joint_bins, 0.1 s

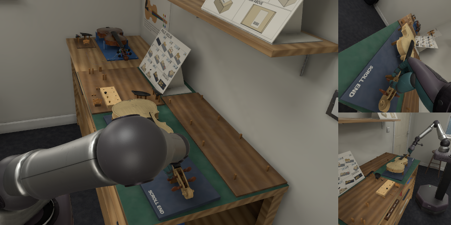R joints 48 54 64 117 -24 20 -82, 469 129 104, 31 2 -95, -7 100 -1, 3, tips 15 34 124, 16 60 126, 6 43 73, -10 41 66, -22 40 59. Torso joints 707. Base. Camera 158 -529 775, 35 78 -52, 93 -36 8

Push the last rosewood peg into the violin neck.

128 128 128 128 128 128 128 10 128 128 128 128 128 128 128 128 128 128 128 128 128 128 128 128 128 128 128
